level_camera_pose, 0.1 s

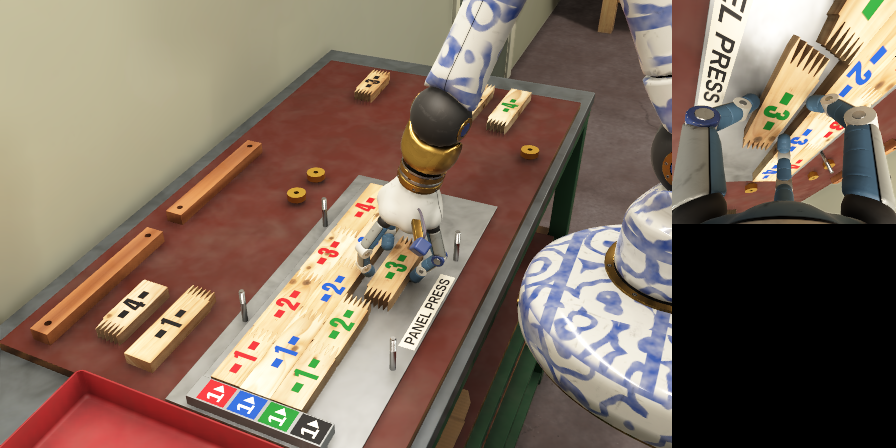R 56 678 859, -22 97 11, -87 -25 43, 60, tips 0 -39 147, 32 19 146, -32 19 146. Base. Camera 722, -2 58 81, 100 3 0
R514669465478597511413475543060t500500500i500500500m500500500 B500500500

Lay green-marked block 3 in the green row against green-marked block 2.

R511669466473595513415470543061t500499500
